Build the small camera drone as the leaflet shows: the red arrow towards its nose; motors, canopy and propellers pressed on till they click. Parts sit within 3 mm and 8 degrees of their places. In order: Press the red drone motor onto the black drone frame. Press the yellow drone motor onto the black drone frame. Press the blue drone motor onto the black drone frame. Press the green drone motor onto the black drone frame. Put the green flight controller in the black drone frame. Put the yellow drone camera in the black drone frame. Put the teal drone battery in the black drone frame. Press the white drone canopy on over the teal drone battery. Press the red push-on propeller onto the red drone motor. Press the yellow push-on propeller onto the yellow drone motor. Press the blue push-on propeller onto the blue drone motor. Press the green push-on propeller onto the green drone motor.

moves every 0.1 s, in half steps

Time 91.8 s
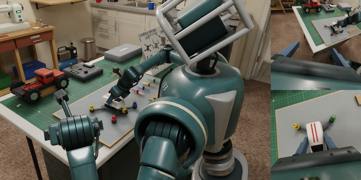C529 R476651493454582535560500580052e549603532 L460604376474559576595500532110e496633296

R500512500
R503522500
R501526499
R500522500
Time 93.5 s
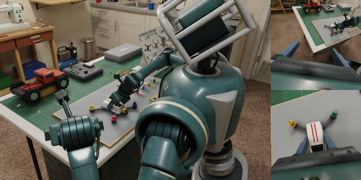C529 R476659493453581535560500580052e550606531 L461604376474559576595501532110e496633297

R500514500
R500504500497500497515
R500502500
hold
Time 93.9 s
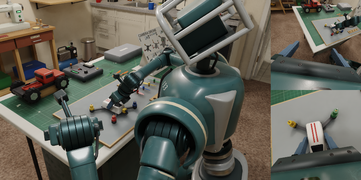C529 R476659493454582534560500580060e550606531 L460604376474559576595500532110e496633296

hold
R500496500
R500486500
R501476501
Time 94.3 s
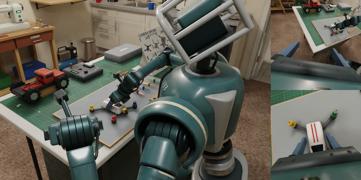C529 R476658493454582534560500580067e550606531 L460604376474559576595500532110e496633296

R506470508
R513470518
R528476534500504500500
R542482555500510500467e560478518
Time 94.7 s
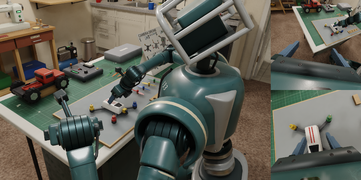C529 R480652497454582535561500579067e555603534 L460604376474559576595500532110e496633296

R553490569500516500500
R558494576501520501500
R559498577503520500500
R559502577501520499500
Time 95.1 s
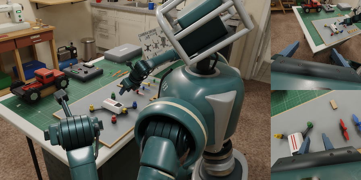C529 R492650513459581541571500570037e574600537 L460604376474559576595500532110e495633296

R558506576500520500500
R556510572501520501500
R550512563501522501500
R540514551501520501500
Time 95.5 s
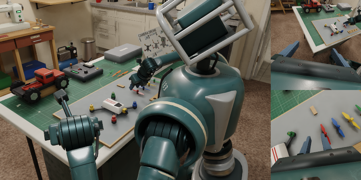C529 R504652529466581547581500558034e590599535 L460604376474559576595500532110e495633296

R528512534503518500500
R519510523501514499500
R510508512
R503504503500502500500
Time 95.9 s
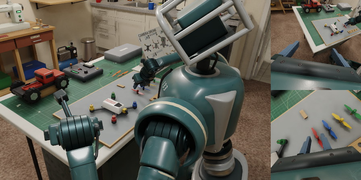C529 R509654534471581551587500550034e594598535 L460604376474559576595500532110e495633296

hold
hold
R497506503
R496514510
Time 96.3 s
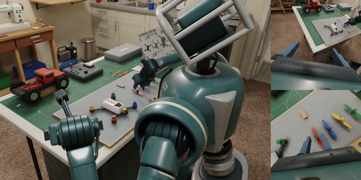C529 R508655534471581551587500550034e593599535 L460604376474559576595500532110e495633296

R495522512
R496526510
R497522506
R499514504
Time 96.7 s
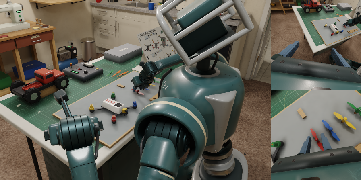C529 R507660536471581551587500550034e592600535 L460604376474559576595500532110e495633296

hold
R500502500
R500502500500500500466
hold
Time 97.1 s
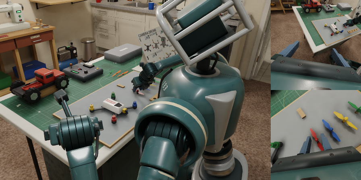C529 R507661537471581551587500550030e592600535 L460604376474559576595500532110e495633296

hold
hold
hold
hold
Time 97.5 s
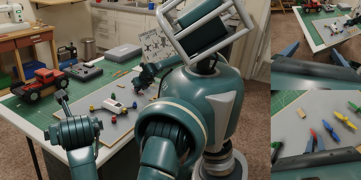C529 R507661537471581551587500550011e592600535 L460604376474559576595500532110e495633296

R499496499
R497486497
R497474494500498500500
R492468485500490503500
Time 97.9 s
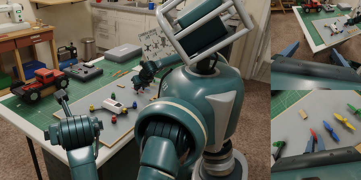C529 R507657536470581551586500551011e592600535 L460604377474559576595500532110e495633296

R489470476500480500500e506486500
R482472464500470500500
R478474453500464500500
R478478444500462500500
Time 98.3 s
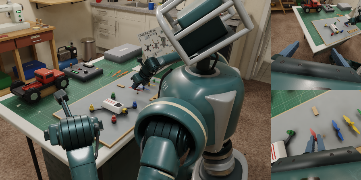C529 R503651527459580543572500570011e594597535 L460604376474559576595500532110e495633296

R478480441500462500500
R476484437500462500500
R478488436500462500500
R479490434497462500500
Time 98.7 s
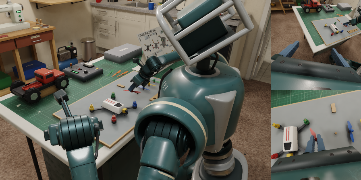C529 R498647513448580529549499587011e592597535 L460604376474559576595500532110e495633296

R479492434497462500500
R479494434500460500500
R482496434500460500500e477494504
R482496434500462500500
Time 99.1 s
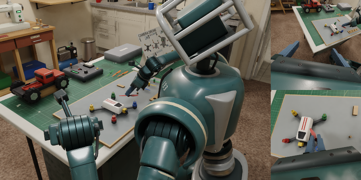C529 R494646498442581513521500598011e587597536 L460604376474559576595500532110e495633296

R481496433500462500500
R482500431500462500500
R483502433499462501500
R486502435499462501500
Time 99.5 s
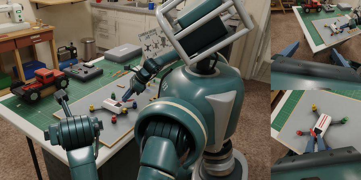C529 R490646484441580496492500600011e579598537 L460604376474559576595500532110e495633296

R488502437499462499500
R489504444499462499500
R491506451500460500500
R494506459500460500500e477494498
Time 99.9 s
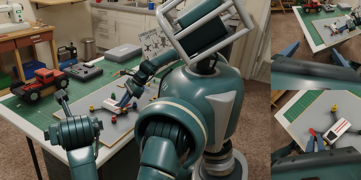C529 R488647471445581478463500593011e572599537 L460604376474559576595500532110e495633296

R496504466500464500500
R499504475500470500500
R501504482500476500500
R500502492499486501500
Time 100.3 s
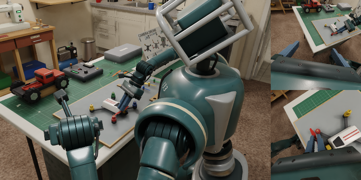C529 R488648466451581467444500583011e569598536 L460604376474559576595500532110e495633296

hold
hold
hold
R490500496
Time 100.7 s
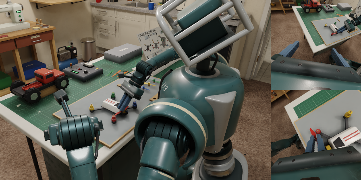C529 R488648466451580467443500582011e570598536 L460604376474559576595500532110e495633296

R480500492
R468502490
R463502487
R468502490
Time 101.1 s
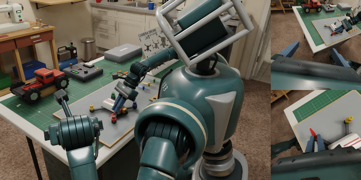C529 R481648464451580466443500582011e562599535 L460604376474559576595500532110e495633296

R479504494
R489508498500502500500
R497512500
R500512500
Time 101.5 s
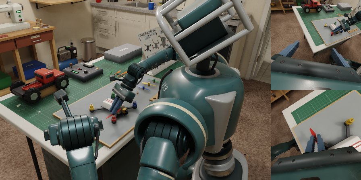C529 R479650463451581467444500583011e559600535 L460604376474559576595500532110e495633296

R500510500
R500506500
hold
hold
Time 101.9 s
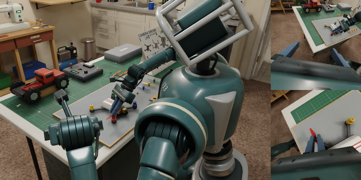C529 R479651463451580467444500583011e559600535 L460604376474559576595500532110e495633296

R500508500
R500514500
R501516501
R501518501500500497500
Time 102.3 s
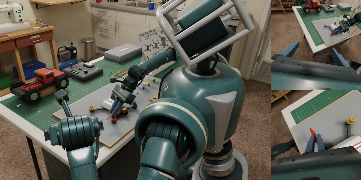C529 R479652463450580467444499583011e559601535 L461604376474559576595500532110e495633296

R501520501
hold
hold
R501522501
R501524501
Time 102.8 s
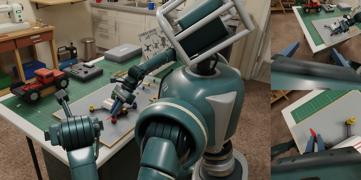C529 R479652463450580466444499583011e559601535 L461604376474559576595500532110e495633296

R501524501
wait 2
R501512501
R501504501501500496513
R501502501501500496500
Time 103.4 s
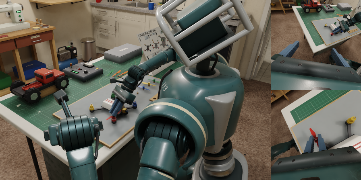C529 R479652463451580467444500583020e559601535 L460604376474559576595500532110e495633296

R500498500
hold
R500498500
R502490504
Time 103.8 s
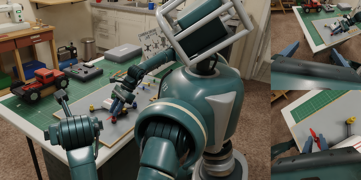C529 R479652463451581467444500583024e559601535 L460604376474559576595500532110e495633296

R505480510e513484504
R512478525500508500500e527482506
R520484543500520500510e544486508
R526488560500530500500
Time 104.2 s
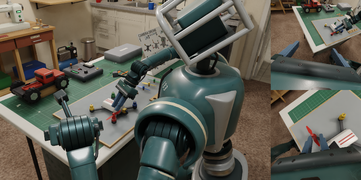C529 R482648471448581472453500588030e565598536 L460604376474559576595500532110e496633296

R531488570501534501500
R535492574501536501500
R535496577500538500500
R537496578500538500500
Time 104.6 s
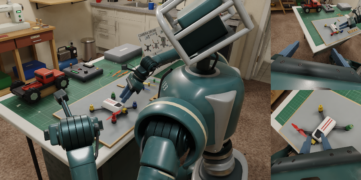C529 R490646487442580488479500598034e582597537 L460604376474559576595500532110e495633296

R535496577501538501500
R537498575501538501500
R537502578500536500500
R537502578500536500500
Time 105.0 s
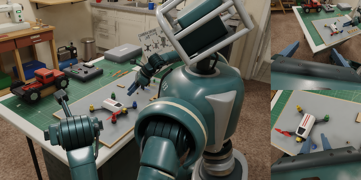C529 R498646504440580505507499600034e597596534 L460604376474559576595500532110e495633296

R538502576501538501500
R538502576501538501500
R538504576500538500500
R540506578500538500500
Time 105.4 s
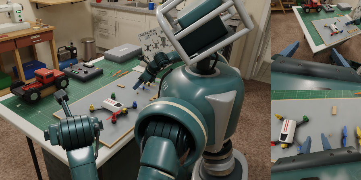C529 R506646521443580522536500593034e608594530 L460604376474559576595500532110e495633296

R541506576501536501500
R540506575501536501500
R540508575501538499500
R540510575500538500500
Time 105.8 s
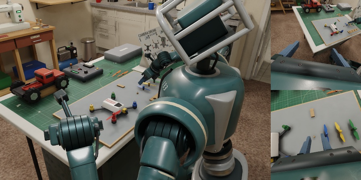C529 R515648538452579537560499580034e615593526 L460604376474559576595500532110e495633296

R541512574501538501500e517504491
R539514569501538501500
R536516564500538500500
R532516554500538500500
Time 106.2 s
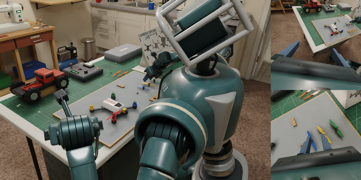C529 R523651553464579550581500559034e617593525 L460604376474559576595500532110e495633296

R524516542500536500500
R518514528503530500500
R512510517503524500500
R506506508500514500500
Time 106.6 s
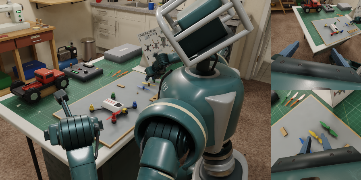C529 R527654558475578557591500541034e614594527 L460604376474559576595500532110e495633296

hold
hold
hold
R496506504
R495514509
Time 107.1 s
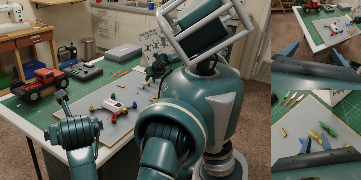C529 R526654559475578557592500540034e614594527 L460604376474559576595500532110e495633296

R496522510
R495526509
R496522507
R497514503
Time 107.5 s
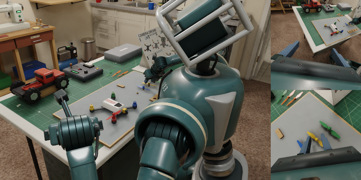C529 R525659561475579557592500540034e611595528 L460604377474559576595500532110e495633296

R500508500
hold
hold
R500500500500500500466
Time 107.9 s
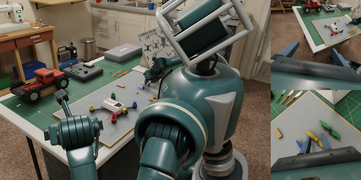C529 R525660561475579557592500540034e611595528 L460604376474559576595500532110e495633296

hold
hold
hold
hold
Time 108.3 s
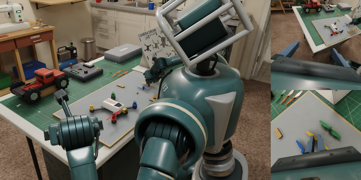C529 R525660561475579557592500540011e611595528 L460604376474559576595500532110e495633296

hold
R500498500
R499486499
R494472495500498500500
R482462484500490500500
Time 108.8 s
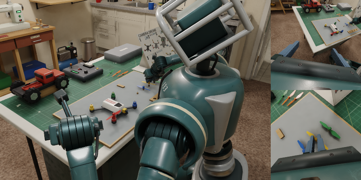C529 R525657560475579557591500541011e612595528 L460604377474559576595500532110e495633296

R471456470500482500500
R454456455500472500500
R441460443500466500500
R435466437500464500500
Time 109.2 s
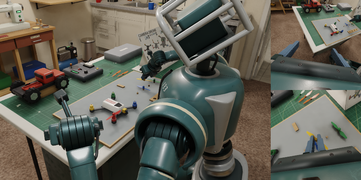C529 R516648551464578551582500558011e610595529 L460604376474559576595500532110e495633296

R434472433500464500500e462498517
R432478432499464501500e458498518
R431484430499464501500e451498517 Le503500500
R431488430500464500500e445500518
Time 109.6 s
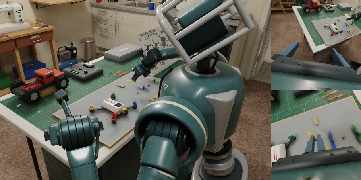C529 R501643536452578539563500578011e600595533 L460604376474559576595501532110e496633296

R432488429500464500500e441500516
R432494429500464500500e438500514
R432496429499464501500
R432498429499464501500
